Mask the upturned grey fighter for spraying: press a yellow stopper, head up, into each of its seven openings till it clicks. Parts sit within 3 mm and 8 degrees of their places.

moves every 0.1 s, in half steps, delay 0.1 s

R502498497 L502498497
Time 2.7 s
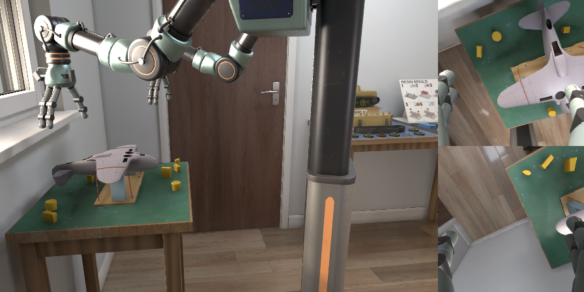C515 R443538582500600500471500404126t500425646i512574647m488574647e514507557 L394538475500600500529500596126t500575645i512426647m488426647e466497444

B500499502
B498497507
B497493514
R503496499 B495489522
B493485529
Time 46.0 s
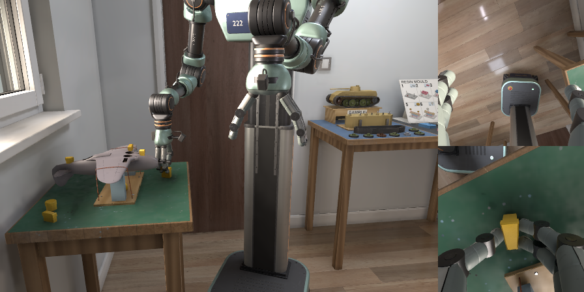C515 R452595532500600500476500403015t500484646i512516647m488515647e475515606 L527538416500600500406500534126t500575645i512426647m488426647e561497486

R500470500500498500500t500509496i500494497m500496498
R496442499500496500500t500515494i500490496m500493497
R489414495500494500500t500515494i500489496m500491496
R483402493500492500500i500489496
R473394489500488500500t500513495
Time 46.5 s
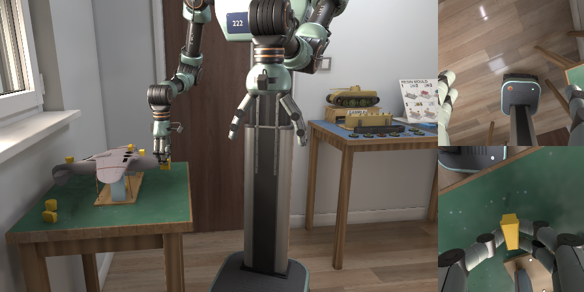C515 R451585531500600500478500402013t500485645i512515647m488514647e470513608 L527538416500600500406500534126t500575645i512426647m488426647e561497486

R467400485500488500500
R449412476498488499500
R432428469498490499500
R416450463498490499500
R408466458500490500500
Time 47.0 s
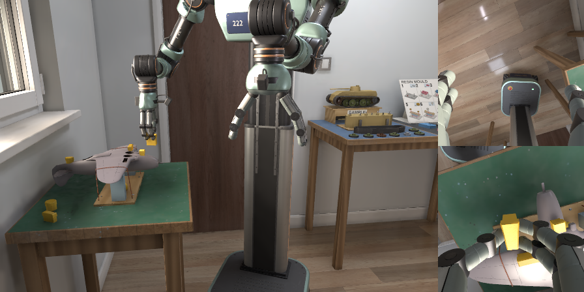C515 R440561526501600499488499401012t500485645i512515647m488514646e443503606 L527538416500600500406500534126t500575645i512426647m488426647e561497486

R405482456500488500500
R405492456498488499500
R405498456497488501500
R406500457497490501500
R408502458499490502500
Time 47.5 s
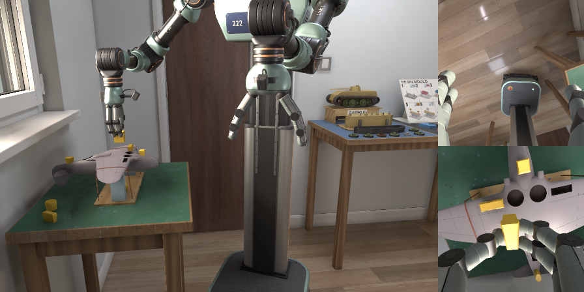C515 R415557514502600498498498400012t500485645i512515647m488514646e430498593 L527538416500600500406500534126t500575645i512426647m488426647e561497486

R416506461499490502500
R435516468499492502500
R452524478499494502500
R478522490
R494516498
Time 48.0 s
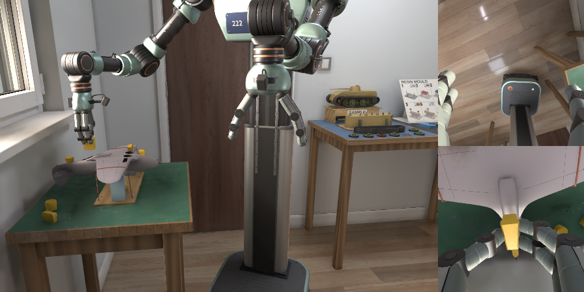C515 R395561504503600498506498400012t500485645i512515647m488514646e430501577 L527538416500600500406500534126t500575645i512426647m488426647e561497486

R502508501
R503502502
hold
hold
R503500502499498502500
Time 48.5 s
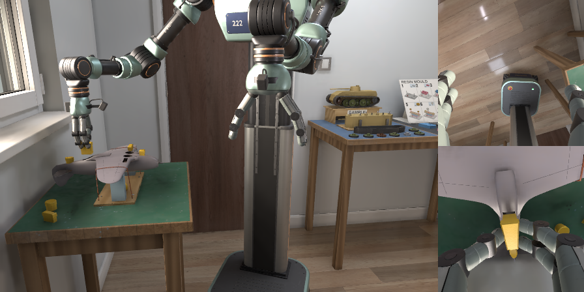C515 R394563504502600498506497400012t500485645i512515647m488514646e431502575 L527538416500600500406500534126t500575645i512426647m488426647e561497486

R503504502
R503508502
R503510502
R503514502499500502500
R503516502
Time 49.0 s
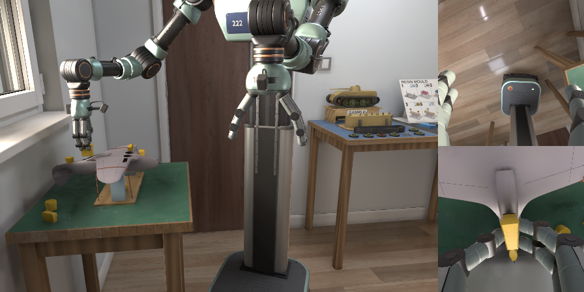C515 R394565504501600497507497400012t500485645i512515647m488514646e432502576 L527538416500600500406500534126t500575645i512426647m488426647e561497486

R503518502
R503516502
R502510501
hold
hold
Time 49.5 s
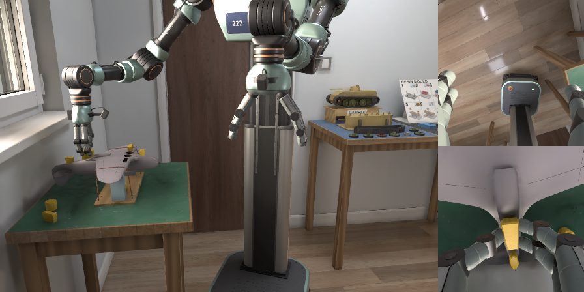C515 R394570504501600497507497400012t500485645i512515647m488514646e433504575 L527538416500600500406500534126t500575645i512426647m488426647e561497486

hold
hold
Rt500509497i500491497m500493497
R503498502t500503499i500497499m500498499
R503500502t500499500i500501500m500501500
Rt500498500i500502500m500502500
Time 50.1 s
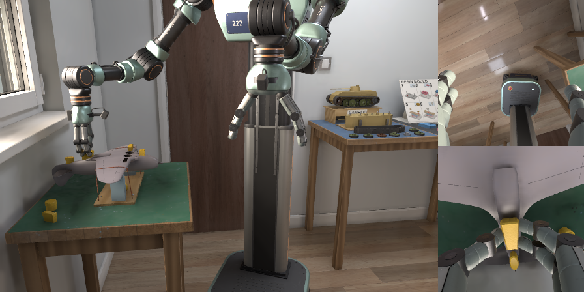C515 R394570504501600497507497400014t500484646i512516647m488515646e433504575 L527538416500600500406500534126t500575645i512426647m488426647e561497486

R502496501t500497500i500503500m500503500
R502490501t500496500i500504500m500504500
R503482499t500496500m500504500
R504476498
R503476492502500501500m500502500
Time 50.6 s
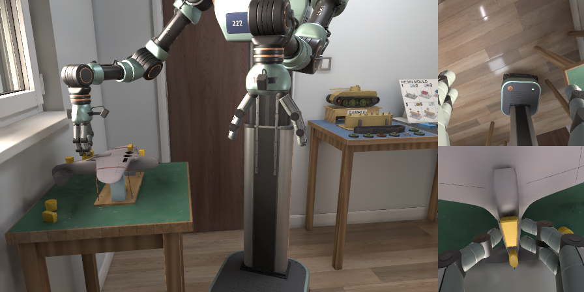C515 R394568504501600497507497400023t500479646i512520647m488519647e433504575 L527538416500600500406500534126t500575645i512426647m488426647e561497486

R504478483504500501500
R506488477504500501500i500500499
R505498474504500501500
R505514489
R506526502
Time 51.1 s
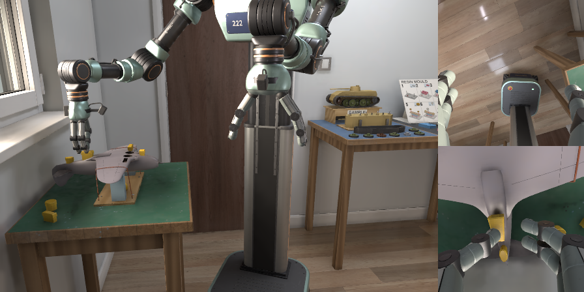C515 R394566499500600500507500400025t500479646i512520646m488520647e434504569 L527538416500600500406500534126t500575645i512426647m488426647e561497486

R507532512
R507538512t500498501
R506538509t500496502
Rt500493504
Rt500490505
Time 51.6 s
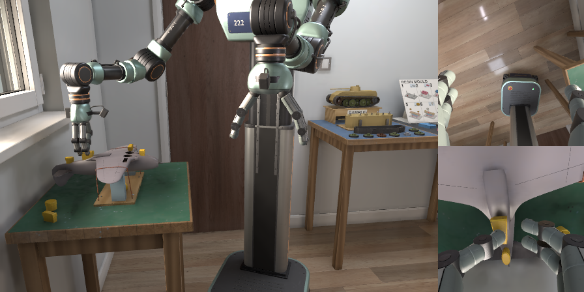C515 R394568501499600501507501400019t500485641i512520646m488520647e435505567 L528538417500600500406500534126t500575645i512426647m488426647e561497486

Rt500489506
R506528502t500488507
R505506496t500487507
R504482493497502498500t500481506i500506500m500506500
R514466497497510498500t500475504i500510500m500510500
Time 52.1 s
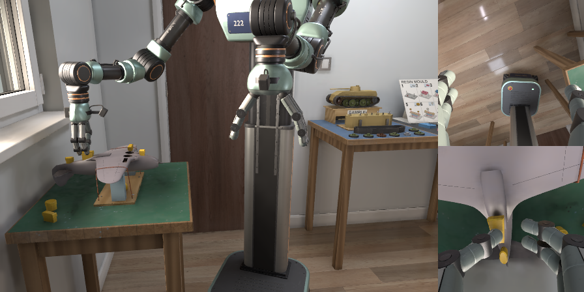C515 R394567499500600501507501400024t500479646i512520646m488521647e435505567 L527538416500600500406500534126t500575645i512426647m488426647e561497486

R528456504497520501500t500483500
R556464513497534501500t500499498
R578478516499544502500t500507497
R573490513500538500500t500508498
R553496507500522500500
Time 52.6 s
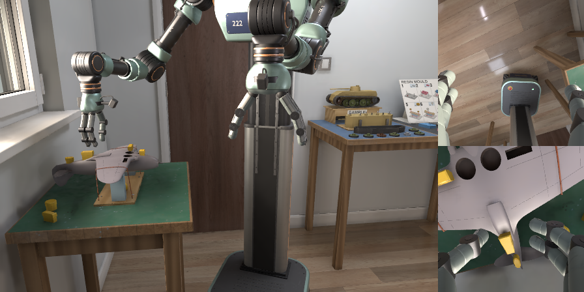C515 R406560501499600500481500402048t500465646i512530646m488530647e436506574 L527538417500600500406500534126t500575645i512426647m488426647e561497486

R527498503501510498500
R511500502t500501500
hold
hold
hold
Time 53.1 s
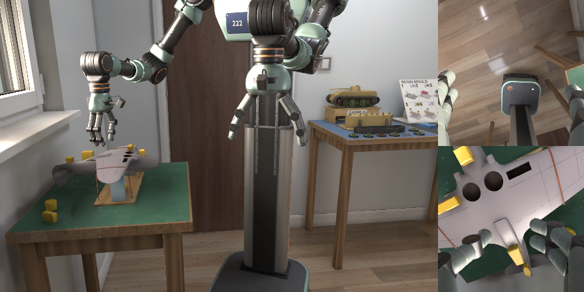C515 R411560501500600501475501403045t500468646i512530646m488530647e438508576 L527538416500600500406500534126t500575645i512426647m488426647e561497486

hold
hold
R503498502
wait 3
B503499499
B513496498
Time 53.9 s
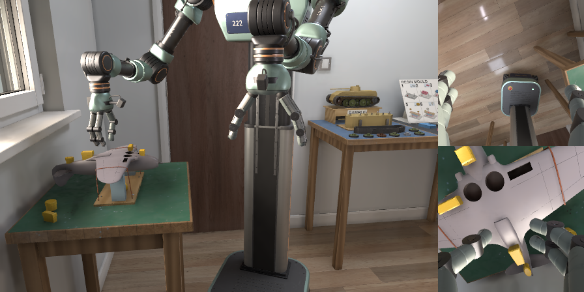C515 R411560502500600501475501403045t500468646i512530646m488530647e438508576 L527538416500600500406500534126t500575645i512426647m488426647e561497486

B526492496
B539488494
B548486492
B553484491
B553484491
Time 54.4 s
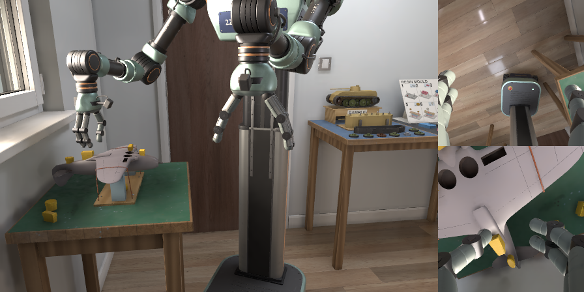C515 R401559492500600500473500404045t500468646i512530646m488530647e430508565 L516538405500600500406500535126t500575645i512426647m488426647e551497474

B547486493
B537489494
B525492496
hold
hold
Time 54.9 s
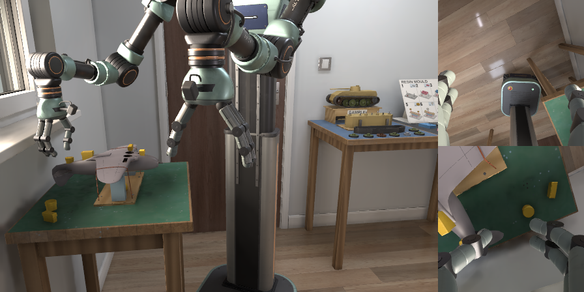C515 R385560476501600501471501404045t500468646i512530646m488530647e415507551 L496538386500600500407500538126t500575645i512426647m488426647e534497456

hold
hold
hold
hold
hold
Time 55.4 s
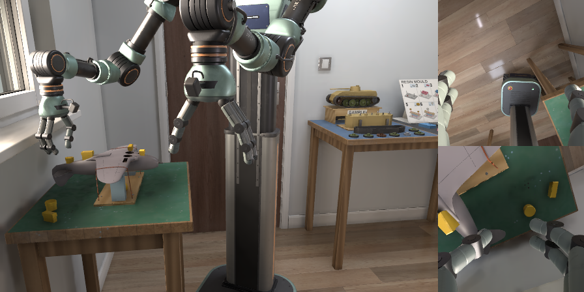C515 R386559478500600500471500404045t500468646i512530646m488530647e415508550 L498538388500600500407500538126t500575645i512426647m488426647e534497455

hold
hold
hold
hold
R497522493
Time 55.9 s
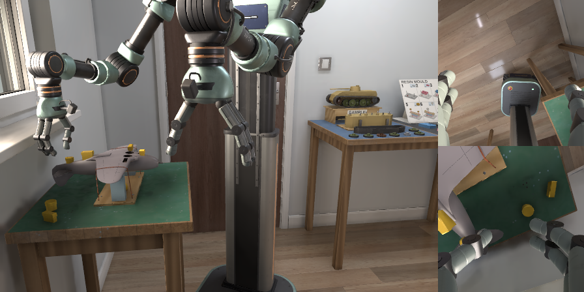C515 R385560477500600500471501404045t500468646i512530646m488530647e415508550 L497538387500600500407500538126t500575645i512426647m488426647e534497455

R492548483501500503500
R488570475503500507500
R485576468502500511500
R483582467501500513500
R486582471501500513500
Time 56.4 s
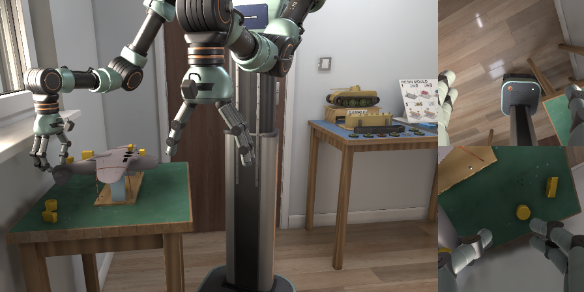C515 R382570473498600502471501404045t500468646i512530646m488530647e421512542 L497538387500600500407500538126t500575645i512426647m488426647e534497455

R492570483502500508500
R497552493
R500526500
hold
R502498501499500502500
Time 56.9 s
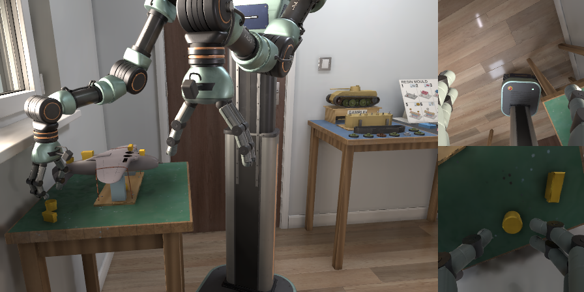C515 R380589468491600503471500404045t500468646i512530646m488530647e426513532 L497538387500600500407500538126t500575645i512426647m488426647e534497455

hold
R502500501
R499514502
R496530502t500504500i500496500m500496500
R498536503t500505500m500495500
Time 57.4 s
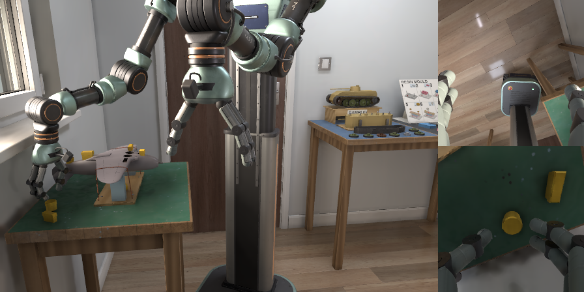C515 R379590468491600503471500404045t500468646i512530646m488530647e426513532 L497538387500600500407500538126t500575645i512426647m488426647e534497455

R501532503t500505500i500495500m500495500
R502520501t500505500i500496500m500495500
R502508501t500505500i500496500m500495500
Rt500505500i500496500m500495500
R502498501t500505500i500496500m500495500
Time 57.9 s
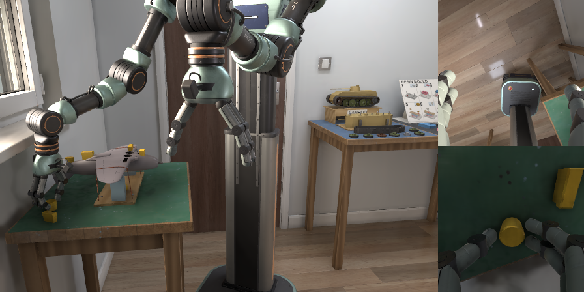C515 R378597468491600503470500404032t500475645i512524646m488524647e427513529 L497538387500600500407500538126t500575645i512426647m488426647e534497455

Rt500505500i500496500m500495500
Rt500501500i500496500m500498500
R503494502i500496501m500500499
R509470508499506502500t500503499i500499500m500497499
R518442517499514502500t500509497i500497498m500494498
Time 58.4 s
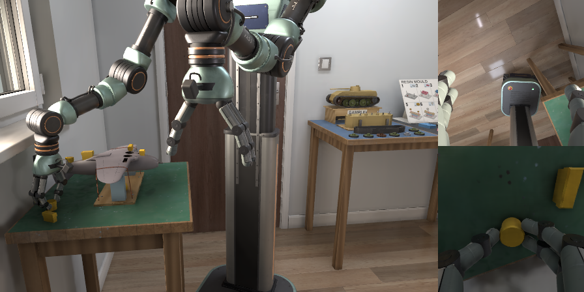C515 R378597468491600503471500404025t500478646i512520647m488520647e427513529 L497538387500600500407500538126t500575645i512426647m488426647e534497455

R532420531500530500500t500512496i500495497m500492498
R546410543499542497500t500512496i500493497m500491498
R553408550498548499500t500512496i500492498m500490497
R558410550498548499500t500513495i500491497m500488496
R561416553499550497500
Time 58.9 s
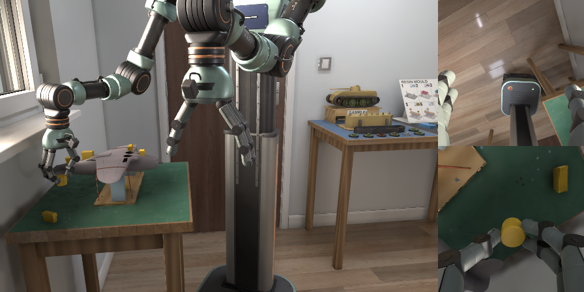C515 R387578476491600504446498416023t500480645i512520646m488520647e427515545 L497538387500600500407500538126t500575645i512426647m488426647e534497455

R565422558499550497500
R572436565499550497500m500489497
R579448572501550498500
R582470576501548498500
R583486577500548500500
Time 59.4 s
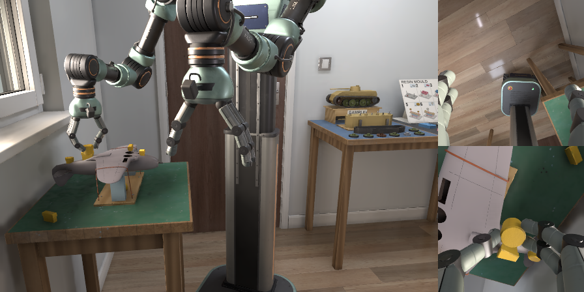C515 R404561491494600506415498447022t500481645i512520646m488520647e424510566 L497538387500600500407500538126t500575645i512426647m488426647e534497455

R584500575500548500500
R579508569501544498500
R566518556501536498500
R545524540501526498500
R528526523
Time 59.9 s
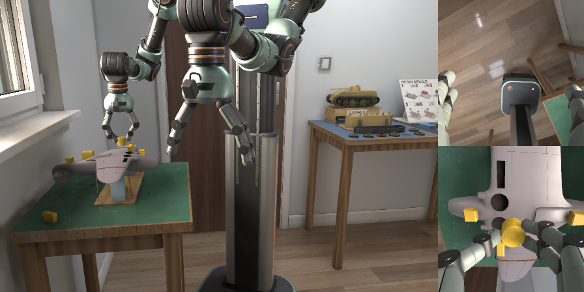C515 R423561509497600507402498482022t500481645i512520646m488520647e432506584 L497538387500600500407500538126t500575645i512426647m488426647e534497455

R511520509
hold
R502502501500500500500
R502500501
hold
